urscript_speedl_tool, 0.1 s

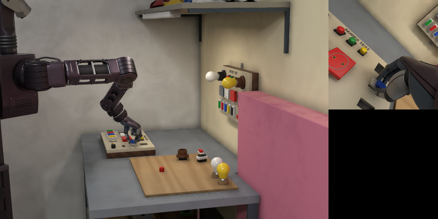R -144 505 1981, 0 100 1, 98 0 21, 10, tips 11 25 104, 20 48 105, 5 48 104, -9 35 49, -19 34 45. Base. Camera 564, 0 18 98, 100 2 0

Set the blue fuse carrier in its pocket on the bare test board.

speedl(in_tool([-0.002, -0.005, 0.015, 0.00, 0.00, 0.00]), a=5)
rq_move(255)
set_thumb([0.000, 0.000, 0.000])
set_index([0.000, 0.000, 0.000])
set_middle([0.000, 0.000, 0.000])
set_ring([0.000, 0.000, 0.000])
set_little([0.000, 0.000, 0.000])
set_base([0.000, 0.000, 0.00])
